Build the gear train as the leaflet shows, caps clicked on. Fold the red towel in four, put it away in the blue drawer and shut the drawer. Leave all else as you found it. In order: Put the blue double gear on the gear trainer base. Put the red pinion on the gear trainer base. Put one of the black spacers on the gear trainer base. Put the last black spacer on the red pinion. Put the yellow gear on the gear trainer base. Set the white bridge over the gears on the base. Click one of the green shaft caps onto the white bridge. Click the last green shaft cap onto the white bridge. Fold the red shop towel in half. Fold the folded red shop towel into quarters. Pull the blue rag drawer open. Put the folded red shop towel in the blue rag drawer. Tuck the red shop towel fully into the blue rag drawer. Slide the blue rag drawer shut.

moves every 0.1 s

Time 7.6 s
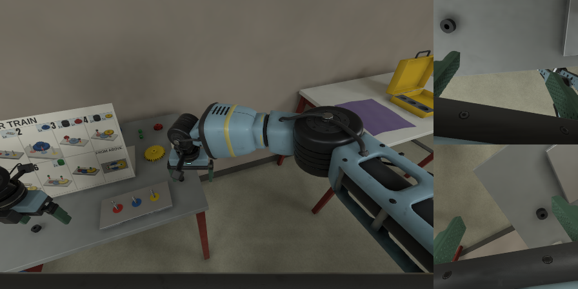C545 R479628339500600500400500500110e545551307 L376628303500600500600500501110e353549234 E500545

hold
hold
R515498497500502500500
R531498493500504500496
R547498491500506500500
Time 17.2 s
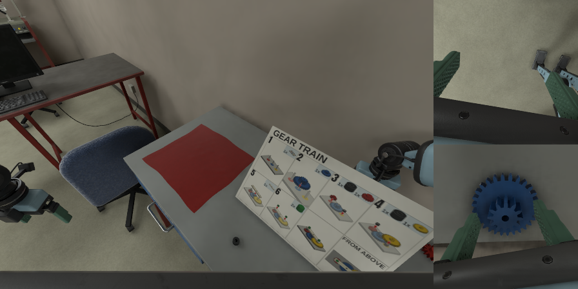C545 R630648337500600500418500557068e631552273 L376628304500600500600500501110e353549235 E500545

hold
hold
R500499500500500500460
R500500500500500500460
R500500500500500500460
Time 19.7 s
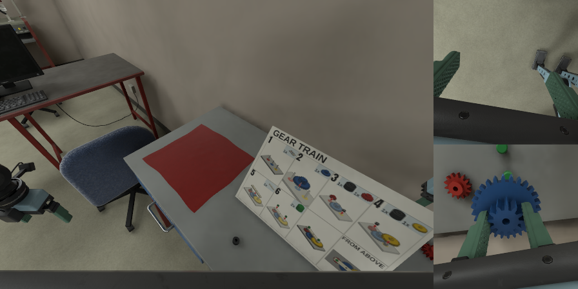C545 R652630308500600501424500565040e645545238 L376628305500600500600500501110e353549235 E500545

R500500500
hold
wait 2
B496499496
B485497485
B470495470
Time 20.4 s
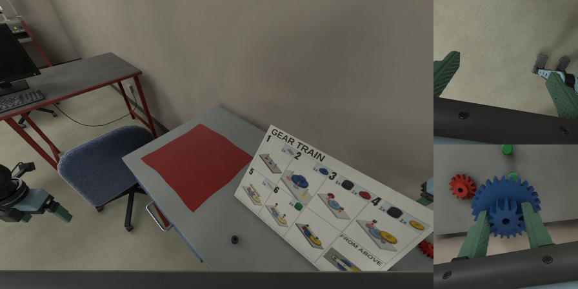C545 R652630307500600500424500565040e645545236 L376628304500600500600500501110e354549233 E500545

B457494457
B447493448
B443492445
B446492447
R499499501 B454493453
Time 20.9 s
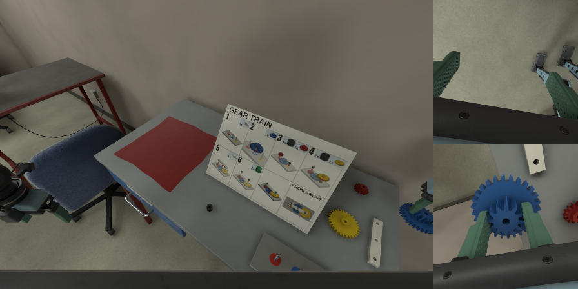C545 R652630308500600501424500565040e645545232 L375628305500600500600500501110e354549235 E500545

B465495465
B480497480
hold
hold
hold
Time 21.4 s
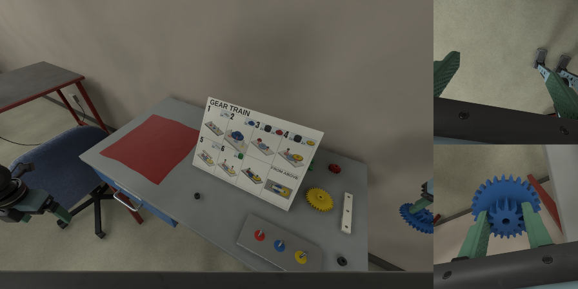C545 R652630308500600501424499565040e645545238 L376628305499600500600501501110e353549236 E500545

hold
hold
hold
hold
hold
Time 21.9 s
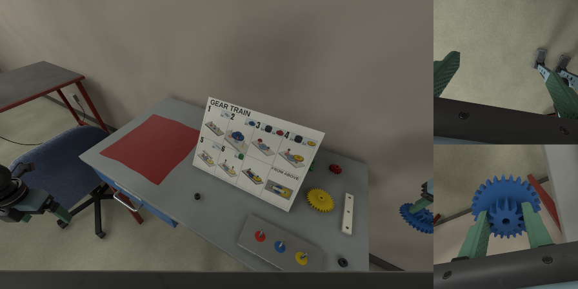C545 R652630308500600501424500565040e645545237 L376628305500600500600500501110e353549235 E500545

R491494499500499500500
R479489496
R461492494500498500500
R447498493500497500500
R440501492500496500500
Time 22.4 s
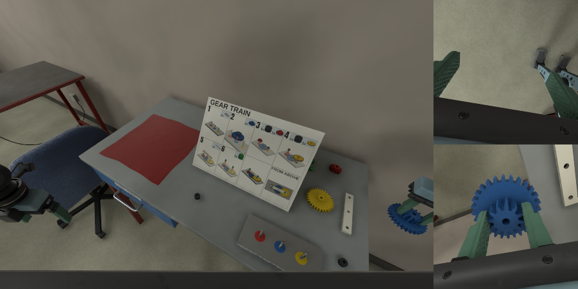C545 R636627306501600501422500562040e645545234 L376628305500600500600500501110e353549235 E500545

R439501491500496500500
R438501491499496501500
R439501491499497501500
R438501492500497500500
R437501491500496500500e493497534
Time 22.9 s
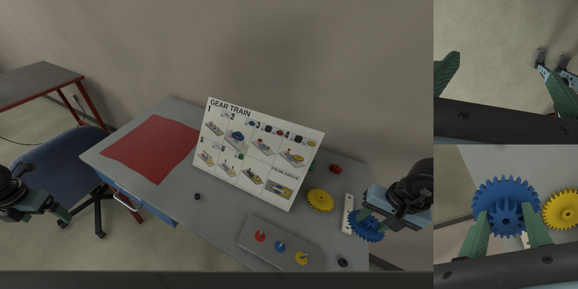C545 R606627301501600500418500558040e644546242 L376628305500600500600500501110e353549235 E500545

R437501491500496501500
R438500492500496501500
R439501491500497501500
R438501491500497500500
R439501491500497500500e468503555
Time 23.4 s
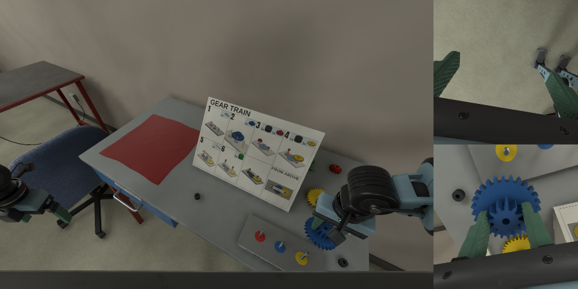C545 R570628296501600500414500551040e635546267 L376628304499600500600501501110e353549235 E500545

R441501492500496501500e463503553
R453501494500497501500
R465501494
R482499497500499501500
hold
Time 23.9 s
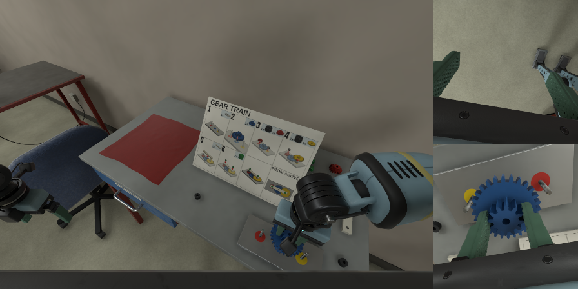C545 R548629293500600500412500548040e620548287 L376628305500600500600500501110e353549235 E500545

hold
hold
hold
hold
R500500501
hold
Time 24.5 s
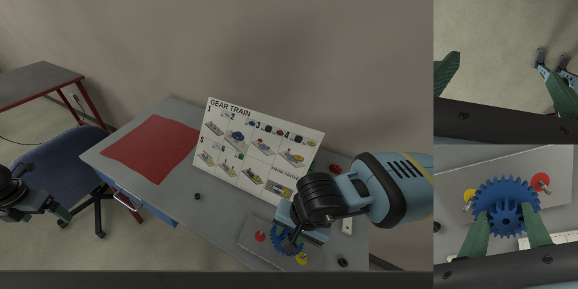C545 R548629293500600500412500547040e620548287 L376628305500600500600500501110e353549235 E500545

hold
R499499500
hold
hold
R500501500
R500503500
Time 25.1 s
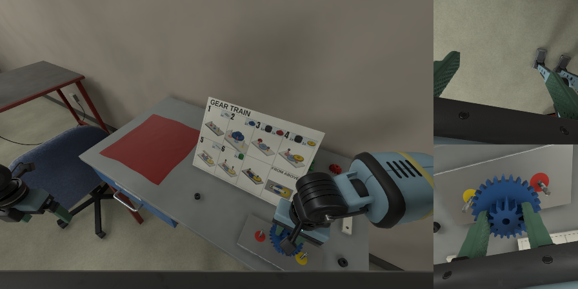C545 R547629293500600500412500547040e619549287 L376628305500600500600500501110e353549235 E500545

R500505499
R500506499
R500506499
R500505500
R500505500
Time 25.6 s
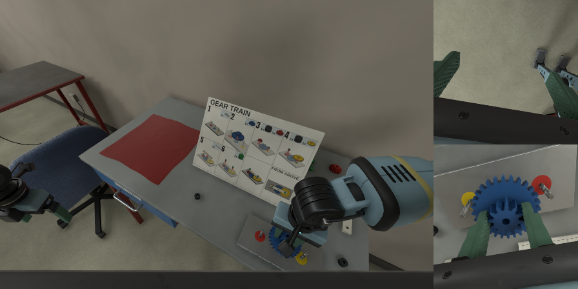C545 R547632293500600500412500547040e619550287 L376628305500600500600500501110e353549235 E500545

R500506499
R500506499
R500505500
R500505500
R500505500
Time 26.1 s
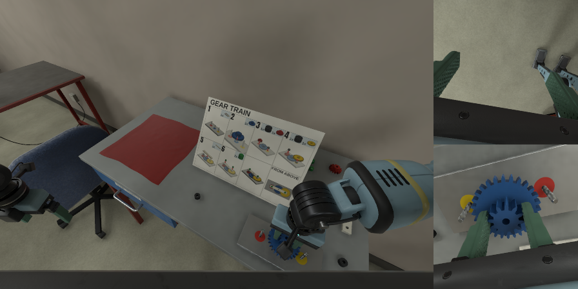C545 R547635293500600500412500547040e618552287 L376628305500600500600500501110e353549235 E500545

R499506500500500500500
R499505500
R499505500
R499505500
R499505500
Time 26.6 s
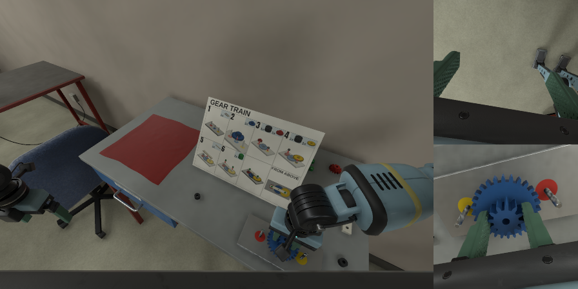C545 R547638293501600500412501547040e618554288 L376628305500600500600500501110e353549235 E500545

R499506500
R499506500
R499505500
R499505500
R499505500
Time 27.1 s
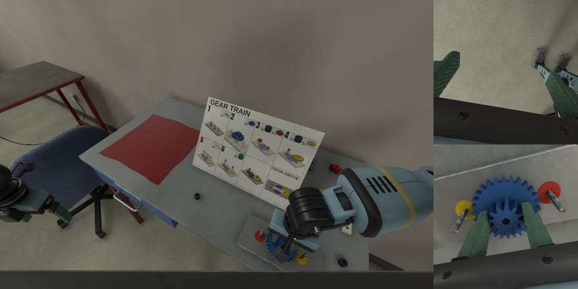C545 R547641293501600500412500547040e617556288 L376628305500600500600500501110e353549235 E500545

R499505500
R499506500
R499506500
R499505500e497500503
R499505500
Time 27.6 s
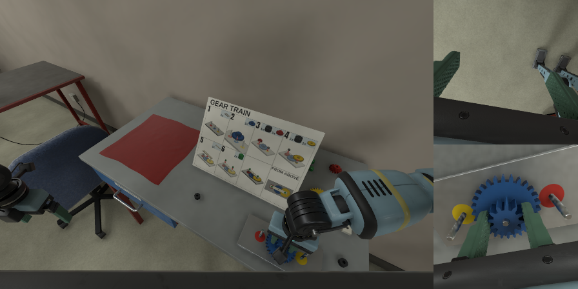C545 R547644292500600500412500547040e616557288 L376628304500600500600500501110e353549235 E500545

R499505500
R499503500
hold
hold
R499500500500500500510
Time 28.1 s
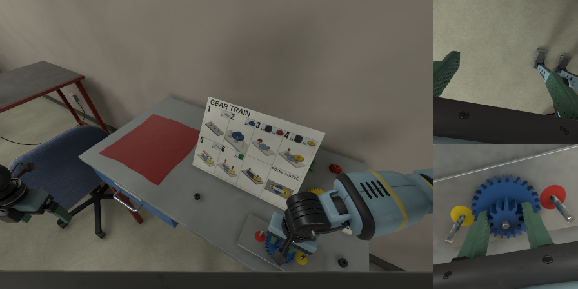C545 R547645292500600500412500547040e616557288 L376628304500600500600500501110e353549235 E500545

R499500500500500500509
hold
hold
R500495500
R500482500
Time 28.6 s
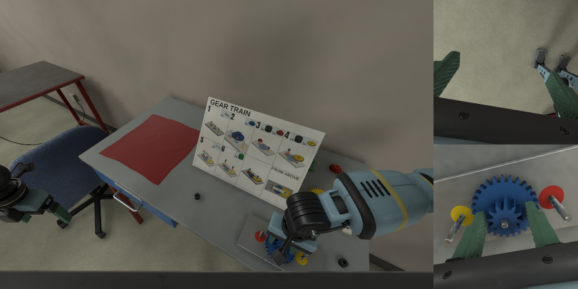C545 R547644292500600500412500547049e616557288 L376628304500600500600500501110e353549235 E500545

R501469500
R501459500
R500458500
R500467500
R500480500
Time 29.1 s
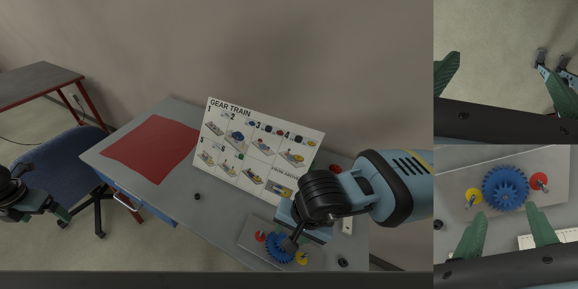C545 R547625292500600500412500547049e620547287 L376628304500600500600500501110e353549235 E500545

R500492500
R500498500
hold
hold
B504501500
B515502500
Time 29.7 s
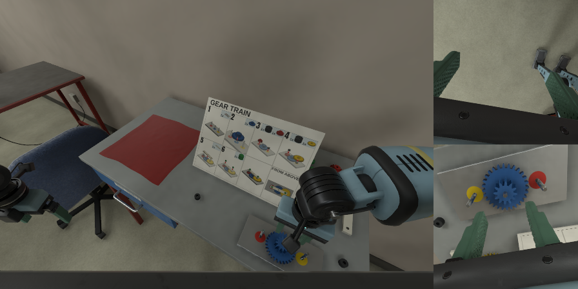C545 R547623293500600500412500547049e620546287 L375628305500600500600500501110e353549235 E500545

B528504499
B536506499
B531505499
B516502499
hold
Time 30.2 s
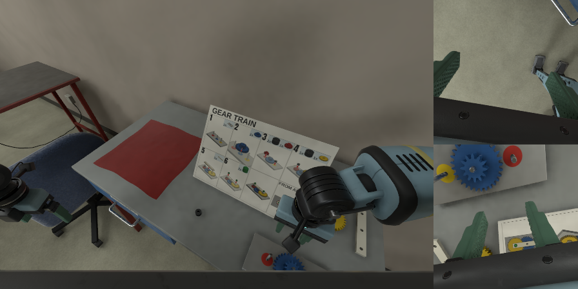C546 R548624292501600499412501547049e621546284 L376629303500600499600500501110e354549232 E500545

hold
hold
hold
hold
hold
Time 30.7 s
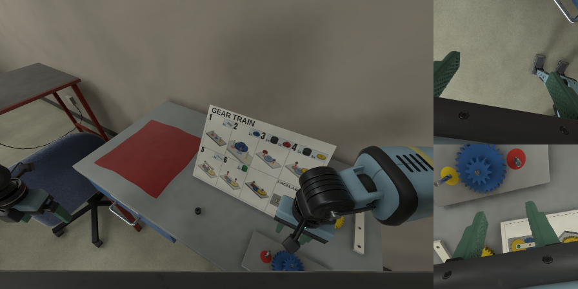C545 R547624292500600500412500547049e620546286 L376628304500600500600500501110e353549234 E500545

hold
hold
hold
R515501504
R531501507
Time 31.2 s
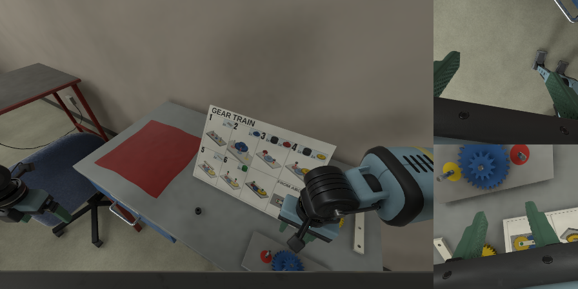C545 R552624293500600500412500547049e622546284 L376628304500600500600500501110e354549235 E500545

R546502511
R554503515500500500503
R558504520
R557504523
R554504526e513496473
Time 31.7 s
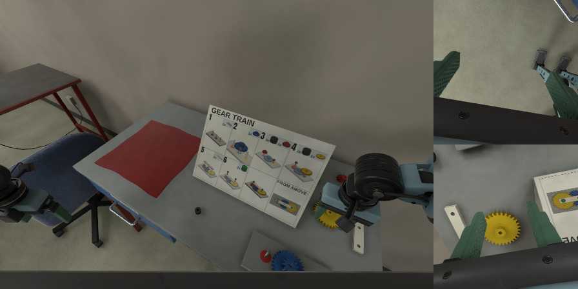C545 R580625303500600500412500547052e637545262 L376628304500600500600500501110e353549235 E500545

R552505530e507496483
R551505534
R548505537500500500503
R545507539
R542505544
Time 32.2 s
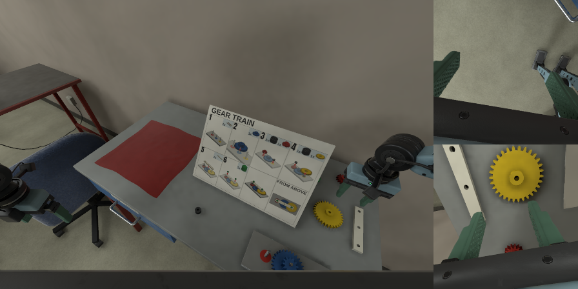C545 R607629323499600500412500547055e639545259 L376628305500600500600500501110e353549235 E500545

R538506546
R535507548e483502533
R530506549
R526506549501500500503
R521506542
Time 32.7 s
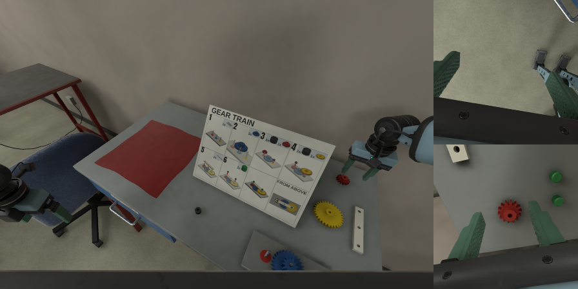C545 R624632349499600500412499548058e629547276 L376628305500600500600500501110e353549235 E500545

R515505532
R507503519
R502501507
hold
hold
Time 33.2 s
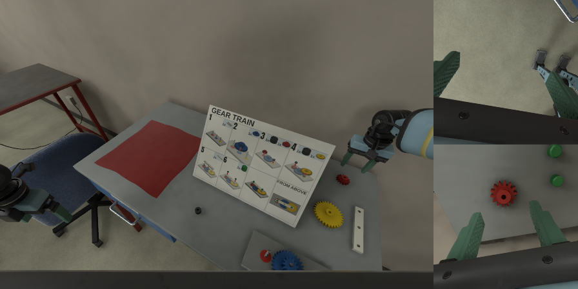C545 R627633356499600500412499547058e622551284 L376628305500600500600500501110e353549235 E500545

hold
hold
R501512500499500499496
R502525500499500499492
R501533500
R501532501
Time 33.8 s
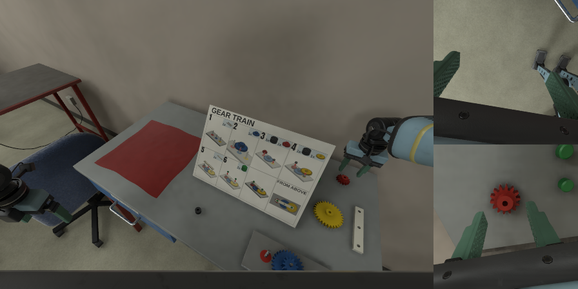C545 R628642355501600499412501547050e619556286 L376628305500600500600500501110e353549235 E500545

R500527500
R500519500
R500510500
hold
hold
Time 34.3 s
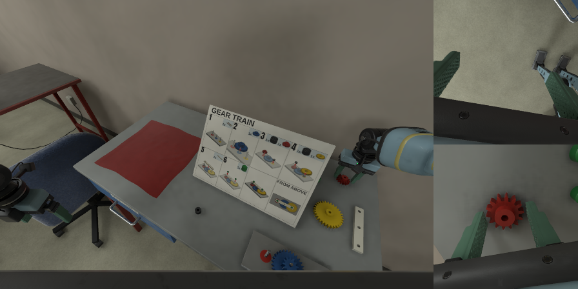C545 R628650356501600499412501547050e615562288 L376628305500600500600500501110e353549235 E500545

R501500500500500500460
R501500500500500500460
R500500500500500500460
R499500500500500500471
R500500500
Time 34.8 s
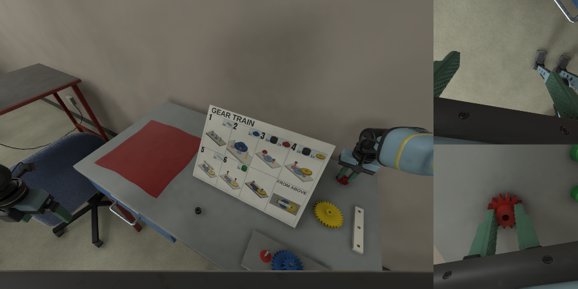C545 R628650356501600499412501547022e615562288 L376628305500600500600500501110e353549235 E500545

hold
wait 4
R500500499
hold
hold
hold
